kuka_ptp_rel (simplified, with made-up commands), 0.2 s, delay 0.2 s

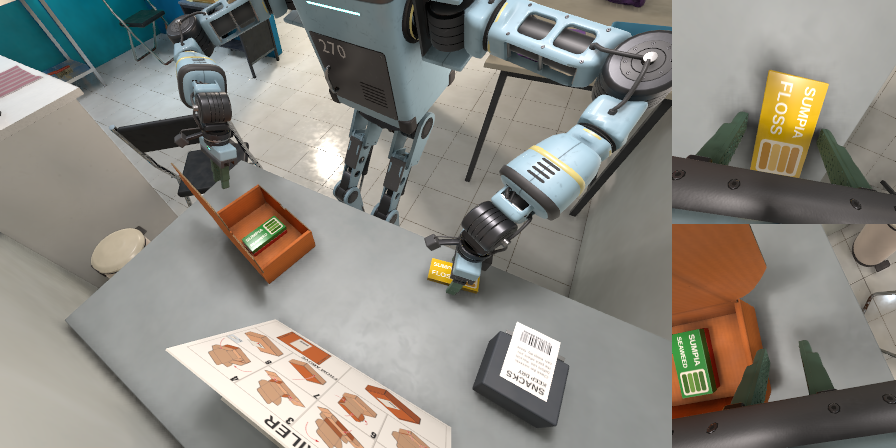R joints 96 30 -94 101 58 -78 78, 530 -119 120, 34 -3 -94, -4 -100 1, 34. L joints 84 90 -104 106 83 -51 -51, 312 510 17, 3 -9 -100, -93 -38 1, 78. Torso joints 470. Base. Camera 699 587 700, -37 -47 -80, -69 72 -11

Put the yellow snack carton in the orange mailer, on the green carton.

L: GRIP(55.3)
